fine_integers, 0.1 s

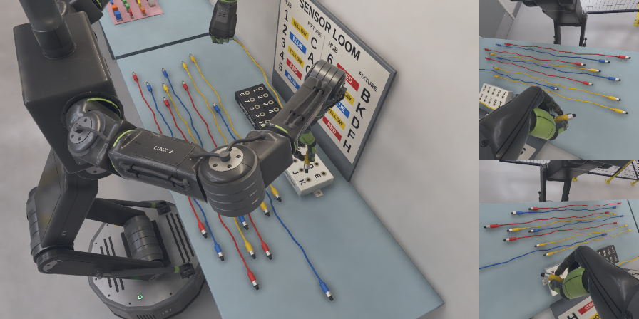R 464 -338 210, 31 -36 -88, -57 67 -47, 2, tips 18 34 125, 16 58 126, 6 44 65, -10 43 57, -22 41 52. L 468 198 208, 25 45 -86, 61 62 50, 2, tips 18 -35 124, 16 -59 125, 7 -44 65, -10 -42 57, -22 -41 52. Base. Camera 95 -758 896, 26 55 -79, 91 -42 0
46407,-33769,20962,-9901,27153,-6807,248,1763,3377,12469,1568,5819,12605,641,4430,6513,-977,4260,5743,-2202,4115,5236,46784,19793,20789,10750,27602,8115,209,1762,-3487,12422,1567,-5946,12543,664,-4446,6453,-1012,-4208,5741,-2198,-4088,5235,0,0,0

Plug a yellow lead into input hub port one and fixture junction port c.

48894,-33554,22822,-7908,26845,-6511,40,1781,4141,12267,1632,5056,12382,633,4436,6447,-981,4268,5741,-2167,4186,5179,49192,19498,22602,8513,27399,7809,48,1721,-4193,12224,1667,-5291,12348,649,-4441,6394,-1043,-4248,5737,-2164,-4085,5241,-6,6,0
